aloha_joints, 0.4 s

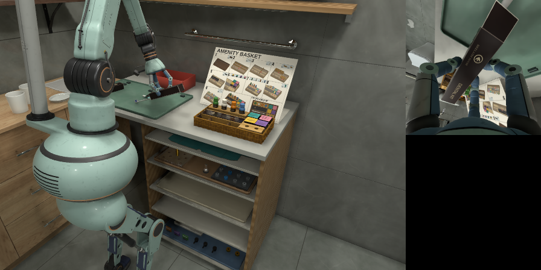R joints -16 18 119 -33 48 42, 374 14 933, -3 -39 -92, 100 -3 -3, 38, tips 0 -32 147, 19 16 144, -19 16 145. Torso joints 265. Base. Camera -613 -717 1390, 77 40 -50, 47 -88 2
[-0.271, 0.315, 2.084, -0.570, 0.834, 0.729, 0.27, 0.000, -0.032, 0.147, 0.019, 0.016, 0.144, -0.019, 0.016, 0.145, 0.265, 0.000, 0.000, 0.000]

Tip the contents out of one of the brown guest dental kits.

[-0.136, 0.318, 2.101, -0.482, 0.717, 0.542, 0.17, 0.000, -0.020, 0.143, 0.015, 0.009, 0.142, -0.016, 0.009, 0.143, 0.265, 0.000, 0.000, 0.000]
